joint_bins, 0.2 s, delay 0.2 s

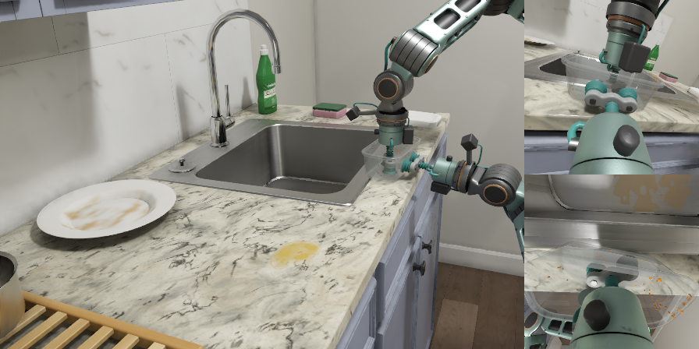R joints 117 0 51 83 55 -29 156, 571 -33 921, 3 0 -100, 30 -95 1, 0. L joints 24 6 107 111 -70 25 -11, 527 -25 943, 98 -15 10, -15 -99 0, 40. Torso joints 647. Camera 333 1026 1340, 44 -82 -37, -89 -45 -7

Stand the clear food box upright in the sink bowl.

131 128 129 129 130 125 128 0 126 130 127 134 125 127 124 255 128
